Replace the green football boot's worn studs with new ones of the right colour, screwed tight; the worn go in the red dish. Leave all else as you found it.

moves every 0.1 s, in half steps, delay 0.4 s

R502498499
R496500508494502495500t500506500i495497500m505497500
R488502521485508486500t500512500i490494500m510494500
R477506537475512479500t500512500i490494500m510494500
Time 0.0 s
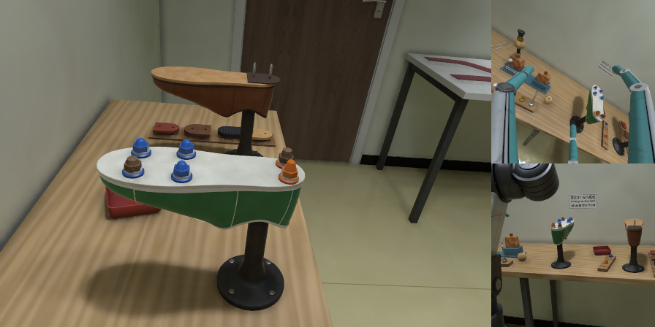C530 R556522303407537497494494600175t500404700i583548700m417548700e585432354

R471508546471516474500t500511500i491495500m509495500
R469508550468518474500t500511500i490495500m510495500
R469508550469520471500t500511500i490495500m510495500
R469508550469520471500t500511500i491495500m509495500
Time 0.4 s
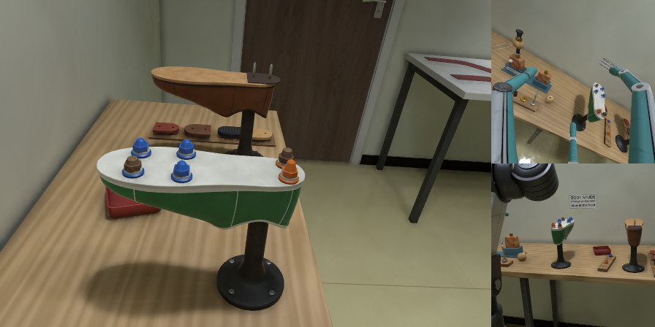C530 R554523305409541497497500600161t500413700i575543700m425543700e583432357

R468510548469522471500t500511500i491494500m509494500
R468510548472524471500t500511500i491494500m509494500
R470510547473524473500t500511500i490494500m510494500
R469510545474526472500t500511500i490494500m510495500e476538609
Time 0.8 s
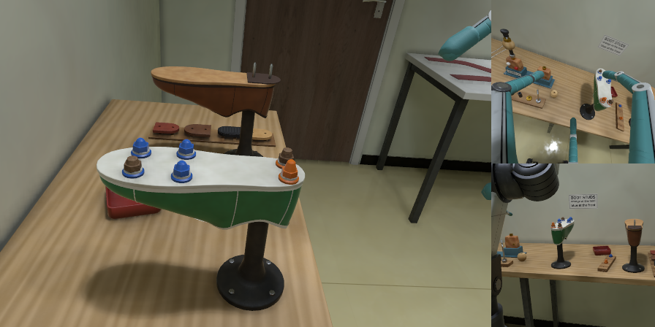C530 R548526315418557498511520597130t500429700i562536700m438536700e571435380

R469510545474526472500t500511500i490494500m510494500
R467510546474528472500t500511500i490494500m510494500
R468510548477530472500t500512500i490494500m510494500
R468512548479530471500t500512500i490494500m510494500
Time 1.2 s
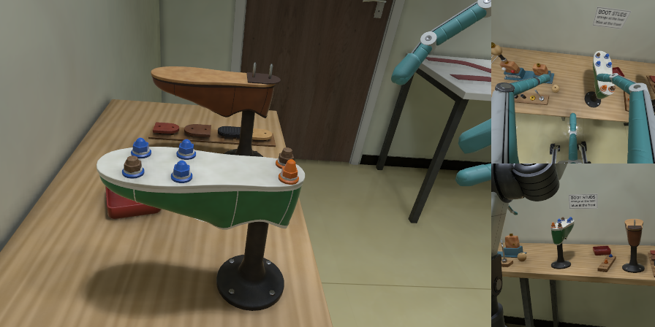C530 R543529323428570498529533590102t500444700i550529700m450529700e565441399

R467512546480532473500t500512500i489494500m510494500
R467512546482532471500t500512500i489494500m511494500
R467512546483532473500t500513500i489494500m511494500
R467514546483532473500t500513500i489494500m511494500
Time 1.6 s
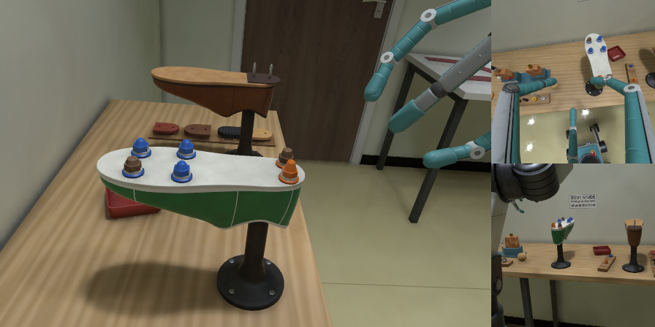C530 R538532332441581498550538578073t500459700i538521700m462522700e562449416

R467514546484534472500t500506500i490494500m511494500e506542560
R467516546487536472500t500505500i495497500m505497500
R467514546487536472500i498499499
R469516545490536473500t500510498i491495497m508495497
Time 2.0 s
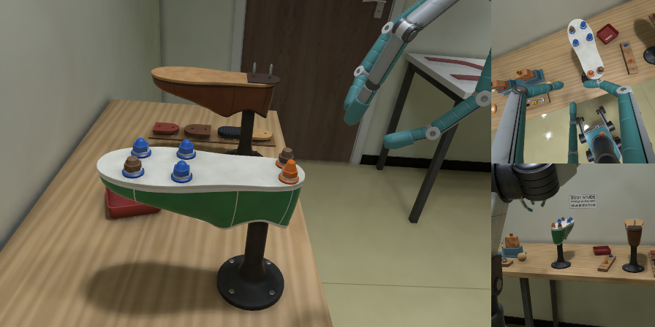C530 R534535339454589499568536564045t500473700i526515700m474515700e562455426

R467518546490536473500t500501500i499499500m502499500
R467520546493536473500i500500501
R469522545494538472500
R469522542496538474500
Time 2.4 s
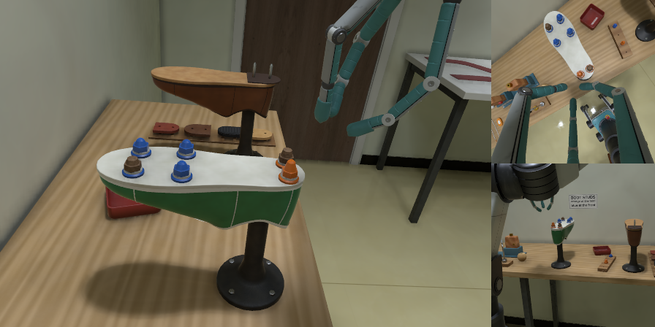C530 R528539349471596499587527542026t500482699i517510699m482510699e563464437

R470524540498536474500
R476524532499532478500
R485522523500524483500
R494516512500516490500
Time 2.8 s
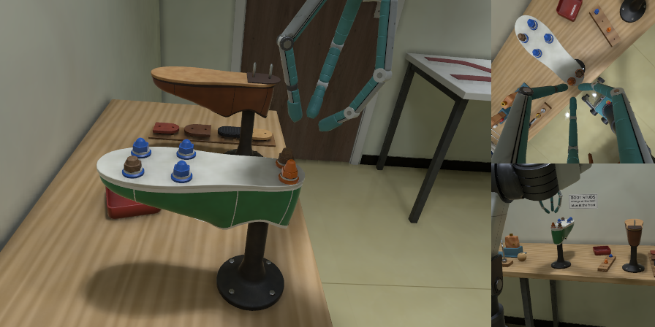C530 R524542356486599499596514523026t500481700i517510700m483510700e563469440

hold
hold
hold
hold
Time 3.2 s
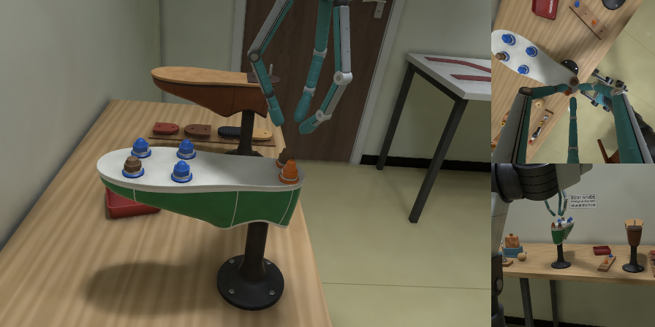C530 R520547362499600500600501505026t500481700i517510700m483510700e561474441

R500496497500500500500
hold
hold
R503498498
hold
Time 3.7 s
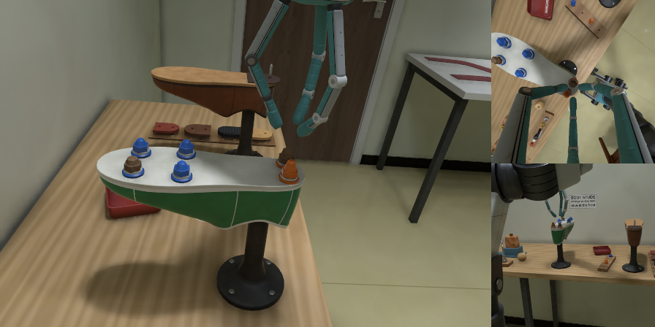C530 R520548362500600500600500503026t500481700i517510700m483510700e561474441

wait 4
R505496496
hold
hold
R503496498
hold
hold
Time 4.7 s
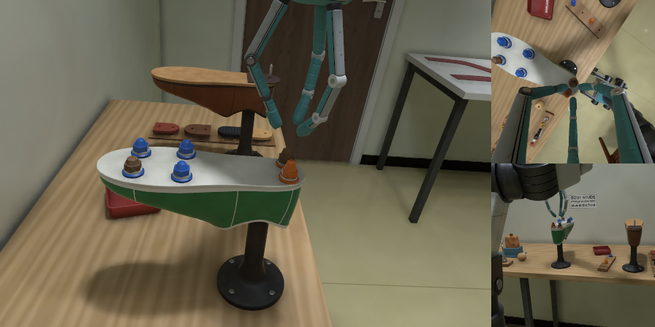C530 R520547362500600500600500503026t500481700i517510700m483510700e561474441

R502514499e502504506
R502530499e499510506
R501544502e498518507
R501546502e496520505
R503542500
R503534498
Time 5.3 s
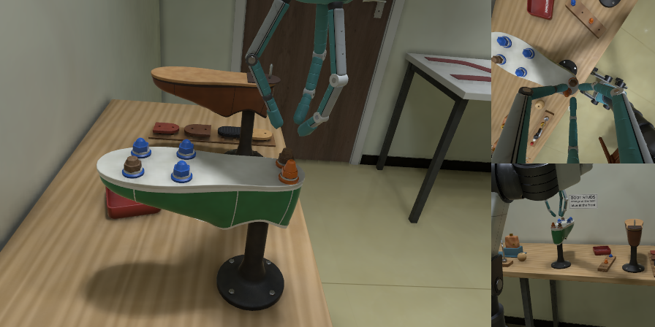C530 R520548362500600500600500503026t500481700i517510700m483510700e561474441

R503526498
R502520499
hold
hold
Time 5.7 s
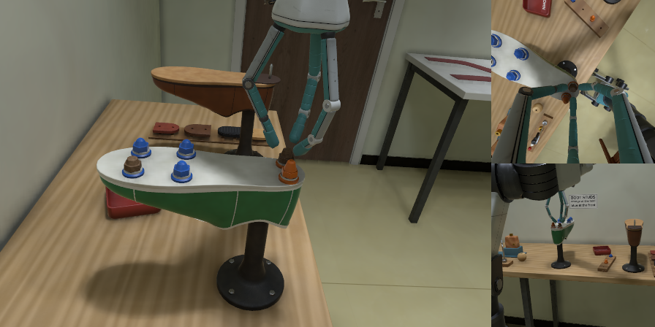C530 R520556363500600500600500503026t500481700i517510700m483510700e560476441

R503498498
Rt500503500i497499500m503498500
Rt500506500i495497500m505497500
hold
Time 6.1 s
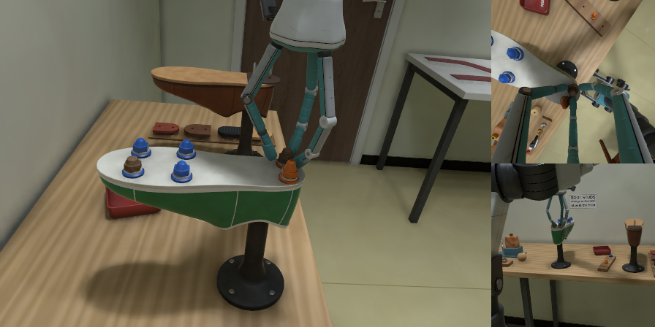C530 R520560363500600500600500503026t500481700i517510700m483510700e560478441

Rt500510496i487493495m513493495
R503498498500496500500t500502500i499499500m501499500
R503498498500482500500t500501500
R503496498500468500500t500501500i499499500m502499500
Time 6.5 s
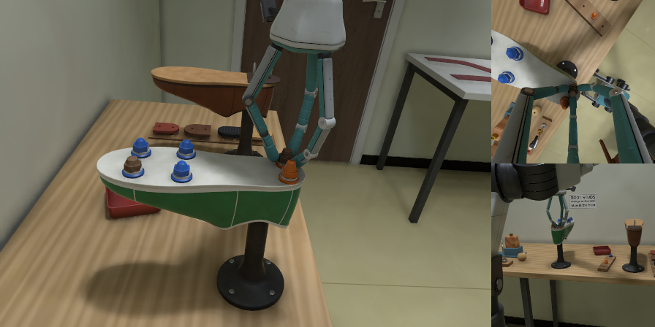C530 R520560362500600500600500503017t500485700i513507700m487508700e560478441

R502498499500456500500t500507497i491495496m509495496
R502498499500452500500t500510496i487492495m514493495
R503498498500450500500t500507497i491494496m511495496
R503496498501452502500t500508497i490491496m514495495
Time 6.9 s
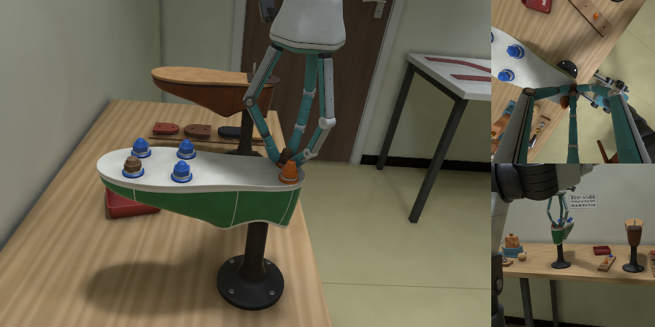C530 R520560362500600500600500509017t500485700i513507700m487507700e560478441

R503496498501452502500t500510496i490489495m516495494
R503496498500452500500t500513495i487486493m521494492
R505496496500450500500t500515495i487484493m524495491e500502500
R505496496500452500500t500517494i485483492m526494490
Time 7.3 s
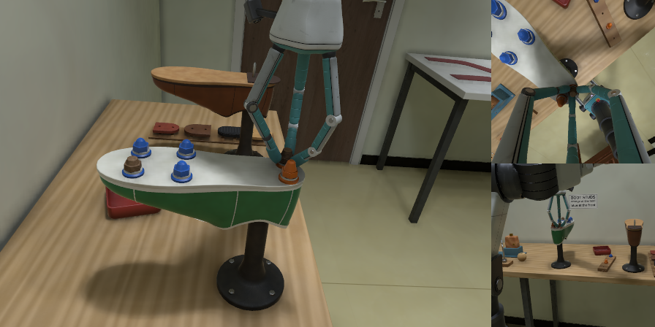C530 R520560363500600500592500540015t500486699i510509699m487504699e559480442

R505496496500466500500t500518494i483481491m528494489
hold
Rt500517494i478487490m521489491
Rt500515495i477491491m516488493
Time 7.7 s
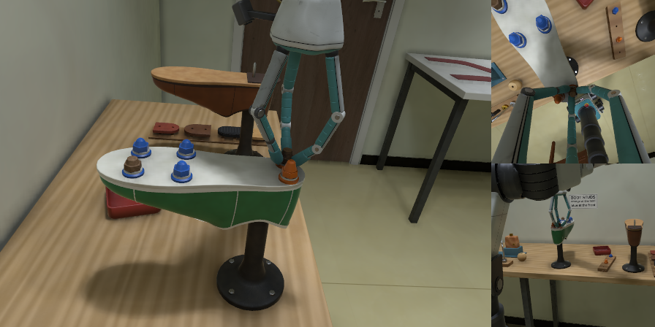C530 R520560363500600500577500564013t500486698i510508699m487505699e559480442

Rt500513496i478493492m513488494
Rt500510497i484495495m510491496
Rt500503499i495498498m504497498
R502498499501502502500t500500499i501499500m501501500
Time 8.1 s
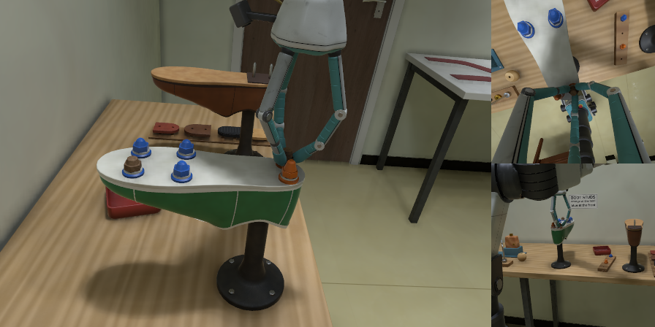C530 R520560362501600500572500570013t500487698i514503699m493509699e559480442

Rt500499500i502499500m501502499
R502498499t500499500i502500500m500502499
R502494499t500498500i503500500m500501499
R502490499500502500500i502501500m499501500
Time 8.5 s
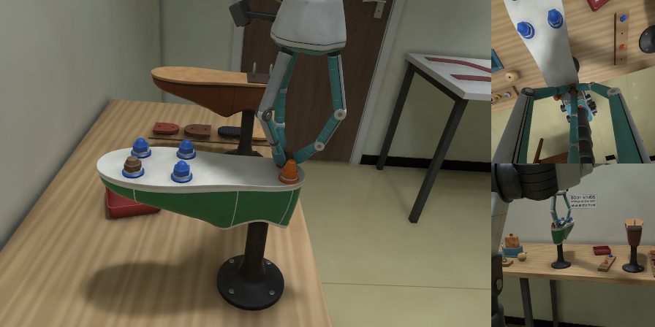C530 R520560362500600500572500570015t500486699i514505699m491508699e559480442

R502486499500516500500
R503486498500534500500t500501500
R503490498500566500500t500501500i500502500m497500500
R503494498500594500500t500499501i500503500m496500500
R503496498500612500500i499503500m496499500e505490504
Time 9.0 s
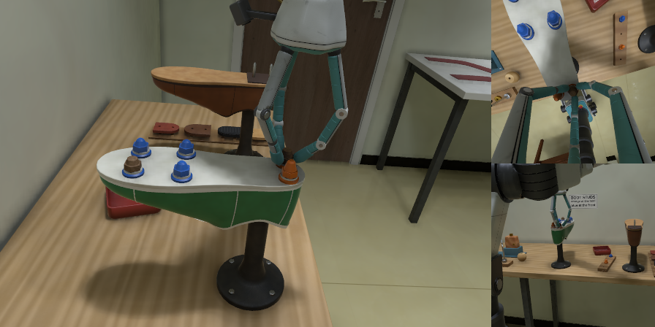C530 R520559363500600500573500569020t500483698i517505700m489511699e559480442

R503498498500618500500t500498501i499502500
R503498498500620500500
R502498499500622500500e504486499
R502498499500622500500
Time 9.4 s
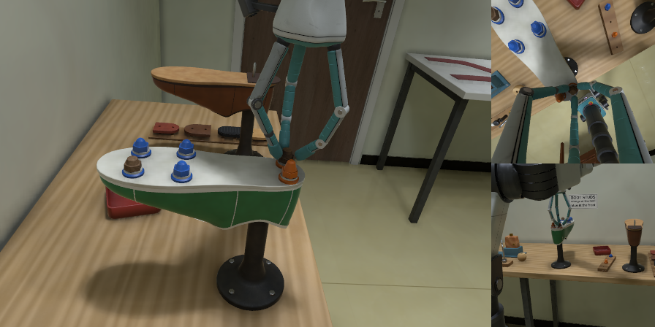C530 R520558363500600500594500534023t500483699i517507700m486511699e560479442

R502496499500622500500i500501500
R503498498500620500500m499499501
R503498498500620500500t500503500i497499500m501498501e504486499
R502498499500620500500t500505500i495497500m503497500
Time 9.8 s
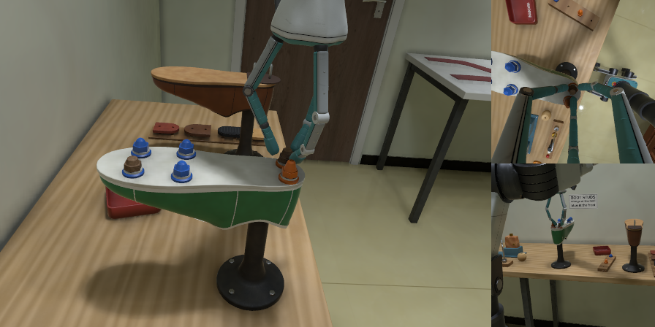C530 R520558362500600500596500472024t500482700i516509700m485510699e560477441

R503496498500614500500t500505500m505497500
R503498498500582500500t500505500i495497500m505497500
Rt500504500i496498500m504498500
Rt500503498i496498498m504498498
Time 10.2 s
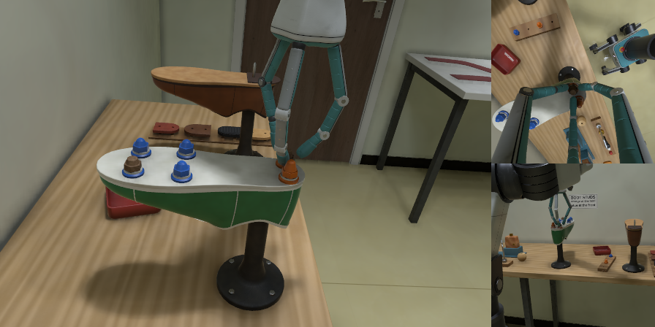C530 R520558363500600500546500411021t500483700i515509700m485509700e561473440

R503498498500494500500t500507497i491495496m509494496
R503498498500454500500t500512495i486492493m514491493
R502496499500410500500i486492494m514491494e498512504
R502496499500376500500m514492494
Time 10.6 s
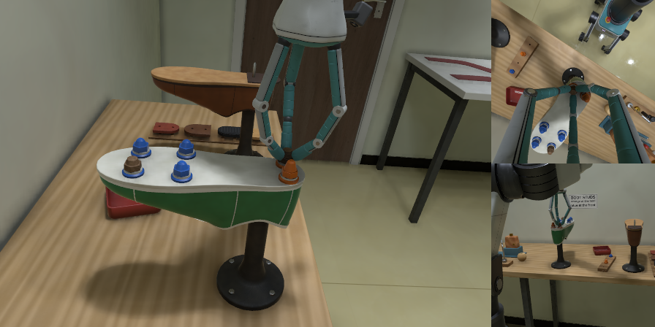C530 R520558362500600500503500400012t500488700i511506700m489507700e561472440

R502496499501364502500i487491494m515492494
R503496498501360502500t500511496
R503496498501360502500t500512496i486490494m516492493e498520507
R503496498500360500500
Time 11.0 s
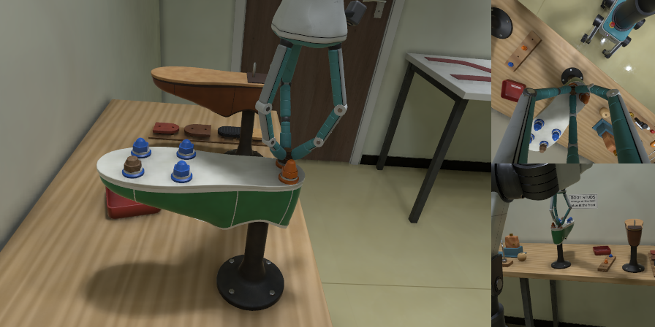C530 R520558362500600500534500406009t500489699i509506699m490505699e561473441

R502496496500360500500t500513495i485490493m517492492e499514506
R502496496500360500500m517492493
R503496498500360500500t500515495i483489492m519490492
R503496498500360500500t500513496i485490493m517491493
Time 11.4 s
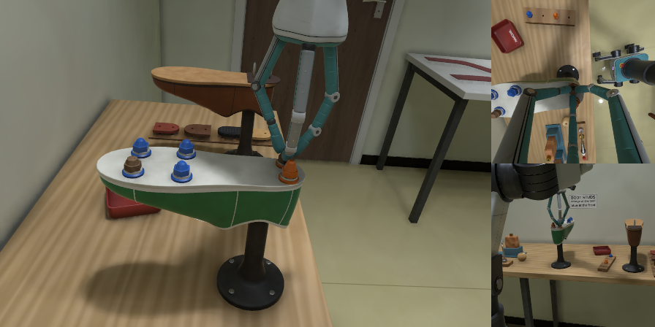C530 R520558363500600500592500461009t500489699i509505699m490505699e560477441

R503496498500360500500t500514495i483489492m519490492e498516504
R503496498500360500500i482489492
R503496498501360502500t500510497i488492495m513494495
R503496498500362500500e500514507
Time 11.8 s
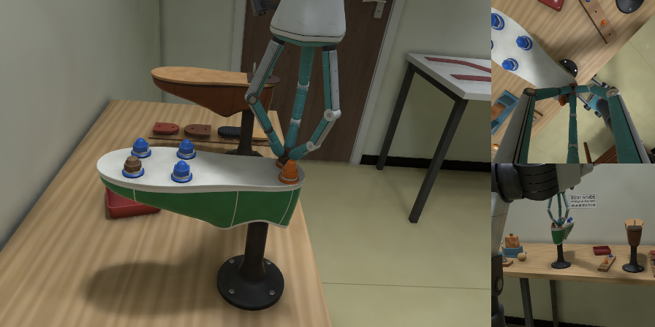C530 R520558363500600500594500533008t500490698i509505699m490505699e560479441

R503496498500362500500i489492495
R503496498500360500500
R503496498500360500500e501514509
R504496499500360500500
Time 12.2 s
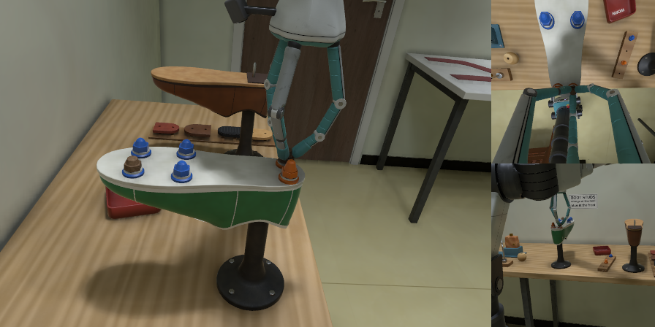C530 R520558362500600500529500596009t500489699i509505699m490505699e559482442

R504496499500360500500t500511496i487491494m515493494
R504496499500360500500t500510496i488492495m513493494e500512503
R504496499500360500500t500511496i486491494m515492494
R503496498500360500500t500510496i487491494m514492494
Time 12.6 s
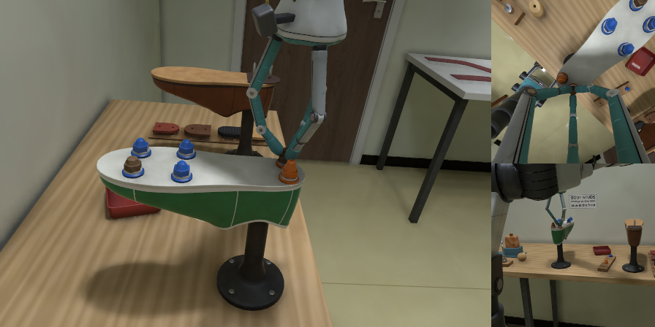C530 R520558362500600500449500586009t500489699i509505699m490506699e559484442

R502496499500360500500t500512496i485490493m516491493e500510503
R502496499500360500500t500513495i483488492m519490492
R502496499500368500500t500511496i486491494m515492494
R502496499500404500500t500504499i495497498m505497498
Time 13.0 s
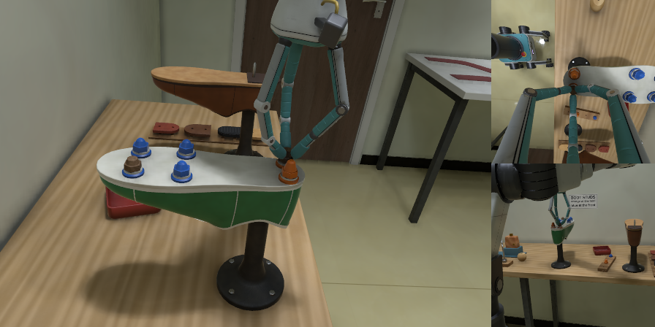C530 R520558362500600500405500531009t500490699i509505699m490506699e559485442

R502496499500444500500t500499500i501500500m499500500
Rt500499500i501501500m499501500
Rt500498500i502501500m498501500
Rt500498500i502501500m498502500
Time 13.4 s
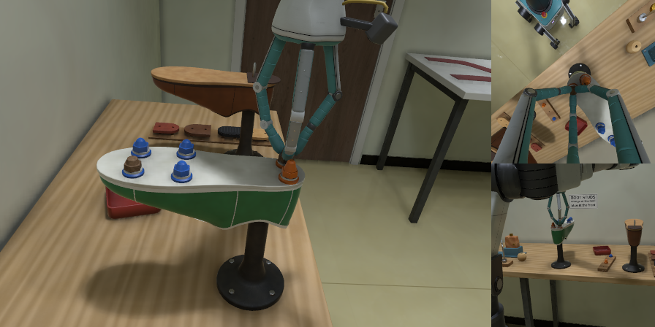C530 R520558362500600500418500443009t500490699i509505699m490505699e558487442

Rt500496500i503502500m497502500
R503498498i503502500m497502500
Rt500497500i503502500
R503498498501506502500t500498500
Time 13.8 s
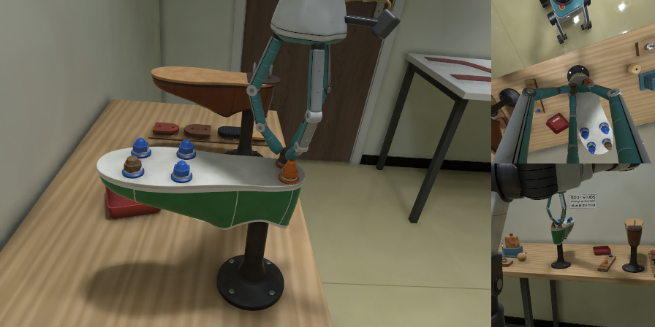C530 R520558362500600500428500431013t500488699i511507699m488506699e558488442

R503498498500542500500i502500500m499501500
R503500498500584500500e504492502
R503500498500616500500
R502498499500628500500
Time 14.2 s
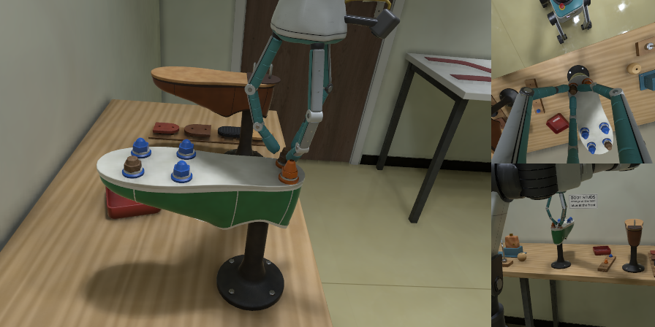C530 R520558362500600500427500431022t500483699i515509699m485508699e558488442

R502496499500630500500
R503498498500630500500e503490500
R503498498500630500500
R503498498500630500500
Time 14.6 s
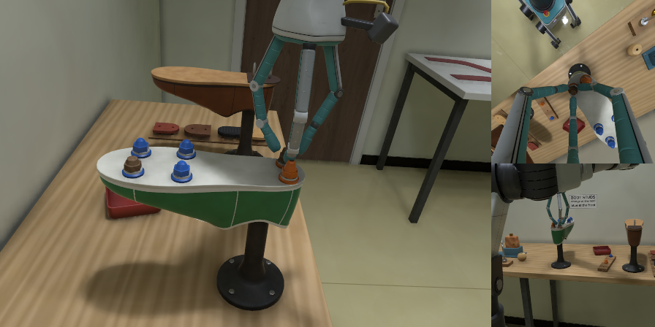C530 R520558362500600500407500464023t500482699i516508699m484509699e558486442

R503498498500630500500
R502498499500630500500
R502496499501630502500e505488504
R503496498501630502500
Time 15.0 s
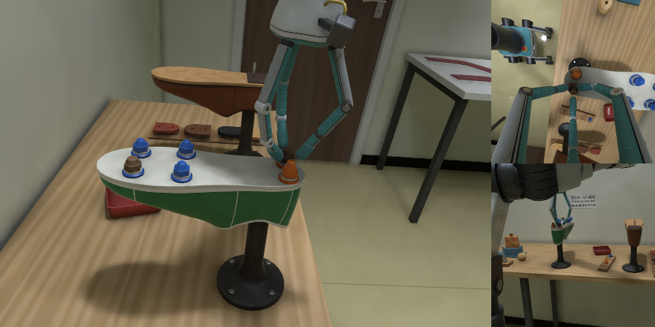C530 R520558362500600500408500539024t500482699i516509699m484509699e559485442

R503498498501630502500
R503498498500632500500e504490502
R502498499500632500500
R502498499500630500500
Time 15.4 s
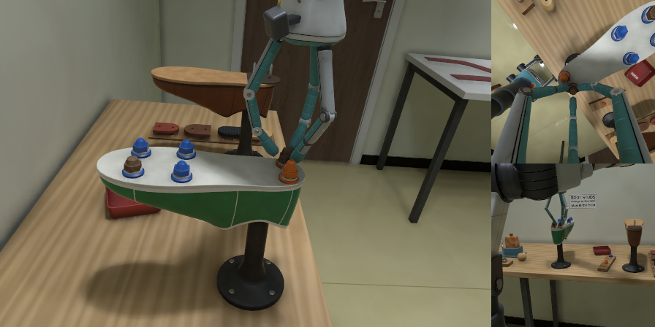C530 R520558362500600500462500593024t500482699i516509699m484509699e559484442

R503498498500630500500e504490502
R503498498500630500500
R503496498500630500500
R503496498500630500500e503486498
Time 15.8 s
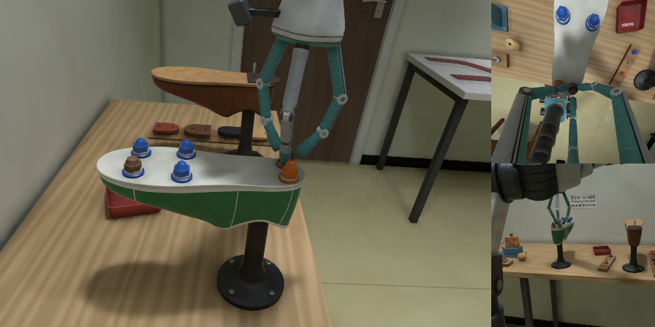C530 R520558362500600500547500588024t500482699i516509699m484509699e559481442

R502498499500630500500
R502498499500630500500
R502498499500630500500
R502498499500630500500e504486499
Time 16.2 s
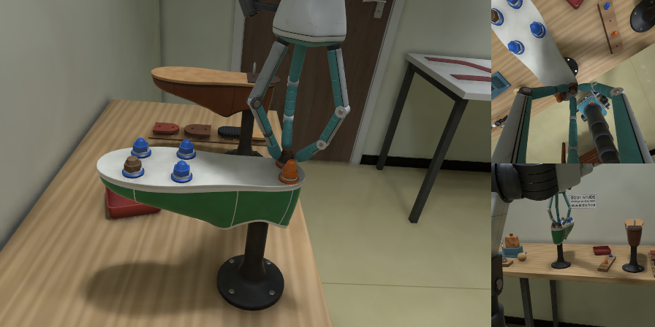C530 R520558362500600500595500530024t500482699i516509699m484509699e560478441

R503496498500632500500t500499501
R503498498500632500500t500501501i498500501m501499501
R503498498500630500500t500504500i494497500m506496500
R502498499500622500500t500506499i496498500m504498500e505484496
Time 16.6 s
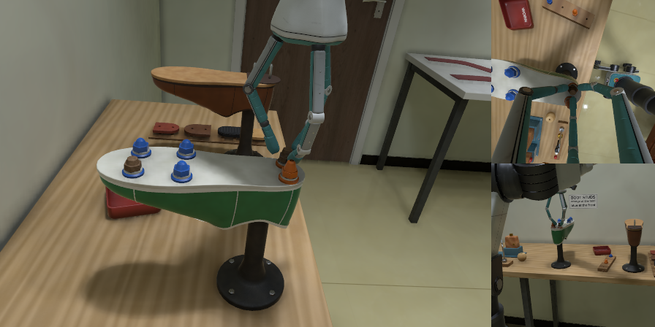C530 R520558362500600500593500463023t500482699i516509699m484509699e560477441

R502496499500586500500t500506500i495497500m504497500
R503498498500546500500t500504500i496498500m504498500
Rt500499500i499500500m501499500
R503498498500496500500t500505497i493496496m508495496
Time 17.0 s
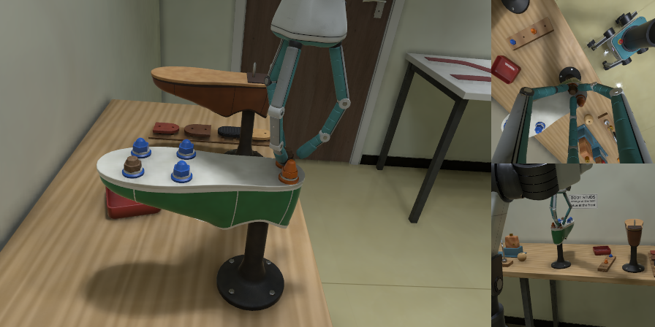C530 R520558362500600500531500405017t500484700i512507699m488507699e561473441

R502498499500454500500t500512495i485492493m515491493
R502498499500408500500t500516494i480489491m520488491
R502498499500376500500i482490492
R503496498501364502500t500514495i482489492m520490491e496518505
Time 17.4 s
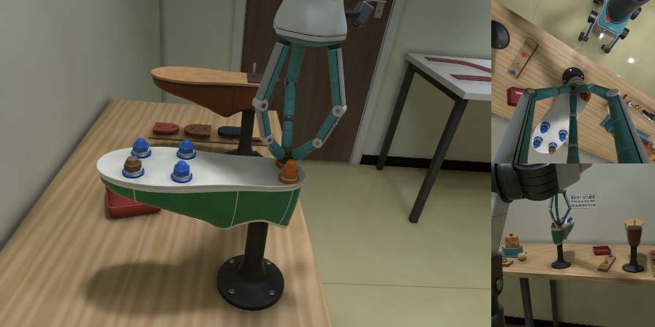C530 R520558362500600500503500400012t500487700i510506700m489506700e561471440

R502496496501362502500t500513495
R503496498501360502500i483488492
R503498498500360500500
R503498498500360500500e498516504
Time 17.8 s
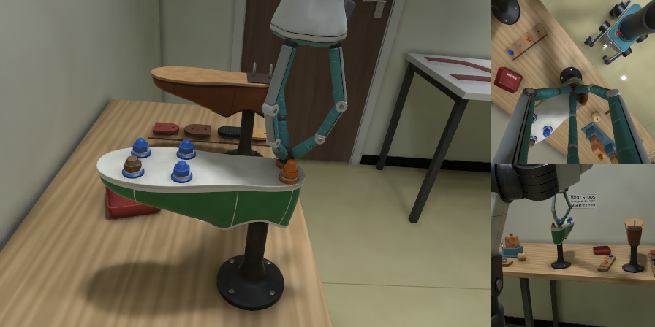C530 R520558363500600499552499415008t500490698i508506698m490505699e561475441

R503496498500360500500
R503496498501360502500
R503496498501360502500m520492491
R503496498500360500500e499514506
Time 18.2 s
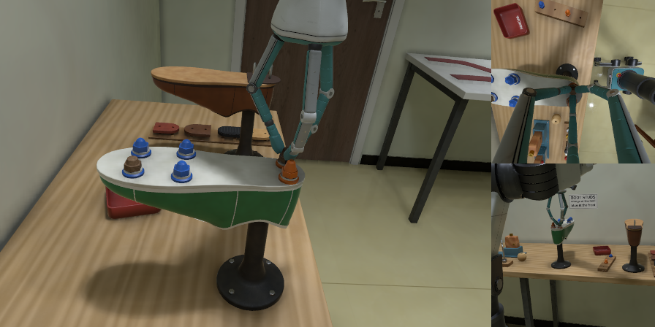C530 R520558363500600500596500471008t500489698i508505698m490505699e560477441

R503496498500360500500
R503496498500360500500
R503496498500360500500
R503496498500360500500e499516506
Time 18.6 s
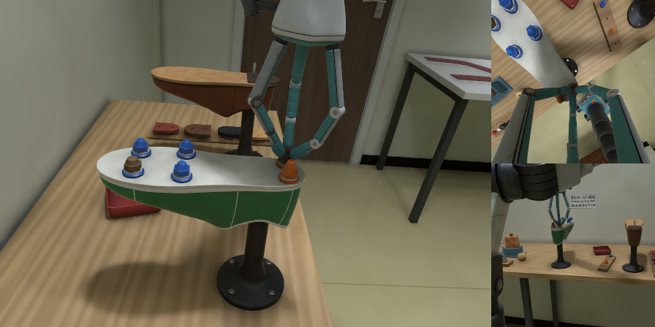C530 R520558363500600500580500560008t500489698i509505698m490505698e560480442

R503496498500360500500
R503496498500360500500
R503496498500360500500i483487492m521492492e500514507
R503496498500362500500
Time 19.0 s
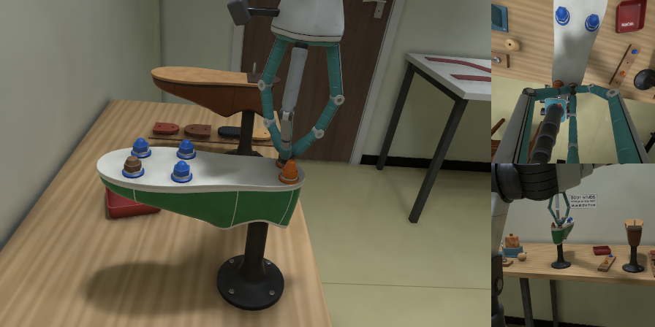C530 R520558362500600500519500598008t500489698i509506698m490505698e559482442

R503496498500362500500
R503498498500360500500e500512503
R503498498500360500500
R503496498500360500500
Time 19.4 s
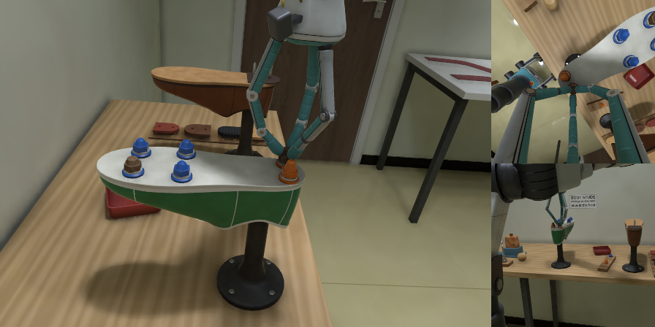C530 R520558362500600500440500580008t500490698i509506698m490505699e559484442

R503496498500360500500e501510504
R502496499500368500500t500510497i486491494m516494494
R503496498500402500500t500503499i495497498m506498498
R503498498500444500500t500499500i500501500m499500500
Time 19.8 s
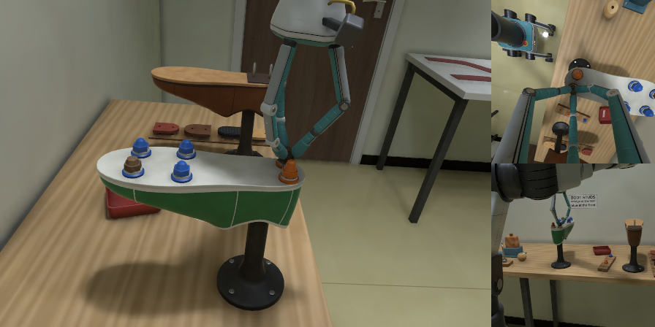C530 R520558362500600500400500500009t500490698i509505699m490506699e558486442

Rt500499500i501501500m499501500
Rt500498500i502501500m499501500
Rt500498500i502501500m499502500
Rt500497500i503501500m498502500
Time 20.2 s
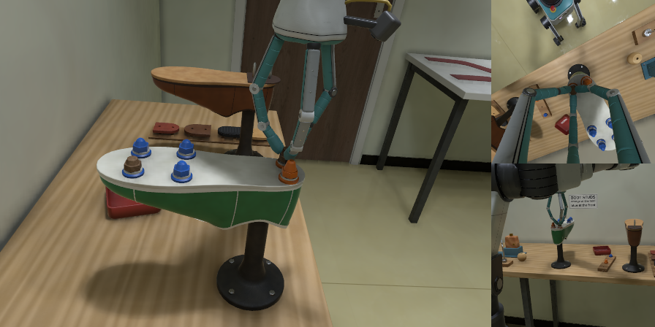C530 R520558362500600500421500438009t500489698i509505699m490506699e558487442

Rt500499500
R502496499500508500500t500498500i503501500m497501500
R503496500500546500500t500498501i503501500
R503496500500590500500t500497501
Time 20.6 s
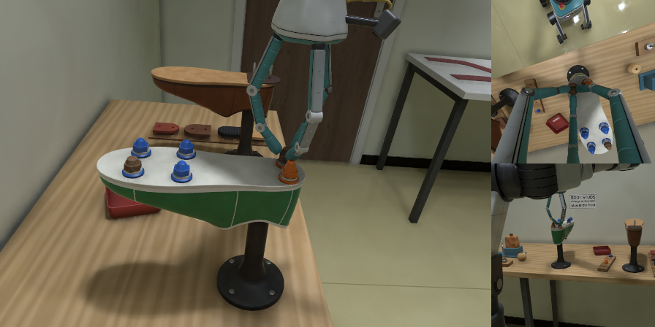C530 R520558362500600500428500431015t500486698i511507699m488507699e558487442

R503498500500624500500e505490504
R502498499500636500500
R502498499500640500500t500499500m499500500
R500498497500640500500
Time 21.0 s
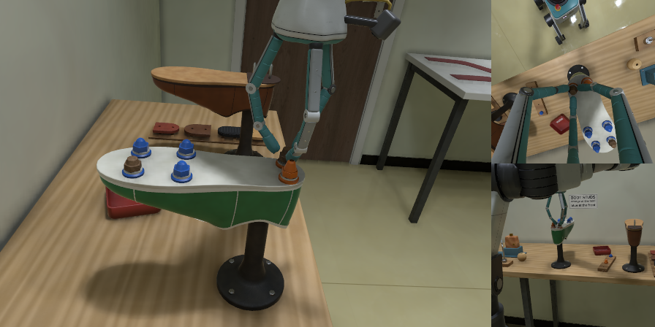C530 R520557363500600500414500449022t500483699i515508699m485509699e558487443

R502498499500640500500e504490502
R503498498500640500500
R503496498500640500500
R503496498500642500500
